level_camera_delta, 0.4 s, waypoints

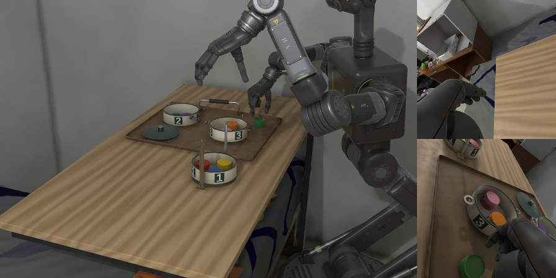R 212 768 1986, 0 100 0, -82 0 -57, 36, tips 15 12 124, 15 82 126, 6 44 74, -10 40 66, -21 39 59. L 39 408 1292, 0 100 0, 100 0 8, 96, tips 15 12 123, 21 -106 124, 4 -106 125, -13 -107 122, -28 -104 102. Base. Camera 832, 0 41 91, 100 -1 0

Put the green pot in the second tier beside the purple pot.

R499534500500500500499t500500500m500500500r500500500l500500500 L500500500500500500500 B500500500
